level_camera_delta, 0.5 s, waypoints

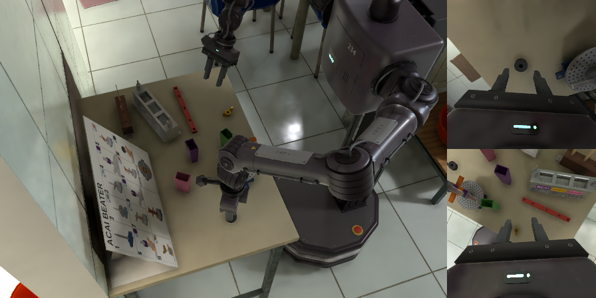R -30 1046 991, -27 90 -35, -78 1 63, 42. L 28 1177 589, 0 100 1, 22 0 97, 51. Base. Camera 1240, 0 83 56, 100 0 0

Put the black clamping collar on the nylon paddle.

R481511547502486499500 L500500500 B500500500
